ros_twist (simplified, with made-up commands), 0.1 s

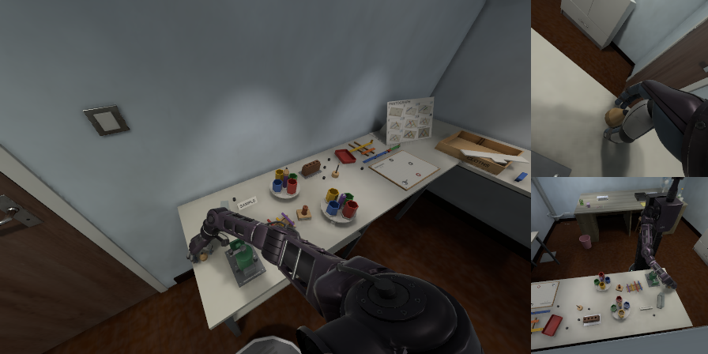R 511 10 16, 0 0 -100, 4 100 0, 45, tips 13 11 104, 20 68 105, 5 68 105, -8 34 56, -17 33 50. Base. Head -31 42. Camera 123 -44 709, 64 -38 -67, -51 -86 0

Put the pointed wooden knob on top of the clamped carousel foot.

twist: {linear: {x: 0.000, y: 0.000, z: 0.000}, angular: {x: 0.00, y: 0.00, z: 0.00}}
gripper: {position: 0.041}
thumb: {thumb_x: -0.001, thumb_y: 0.061, thumb_z: 0.000}
index: {index_x: 0.000, index_y: -0.061, index_z: 0.000}
middle: {middle_x: 0.000, middle_y: -0.059, middle_z: 0.000}
ring: {ring_x: 0.000, ring_y: 0.000, ring_z: 0.000}
little: {little_x: 0.000, little_y: 0.000, little_z: 0.000}
cmd_vel: {linear: {x: 0.000, y: 0.000}, angular: {z: 0.00}}
head: {pan: 0.00, tilt: 0.00}
